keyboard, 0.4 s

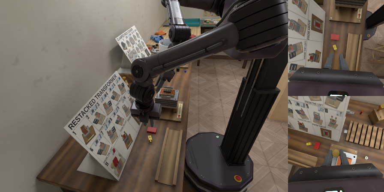R 44 447 716, -42 91 -3, -8 0 100, 23. L -8 487 496, 7 96 25, 96 0 -27, 20. Base. Camera 629, -3 57 82, 100 6 0

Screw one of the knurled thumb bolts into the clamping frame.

R> f10 x23
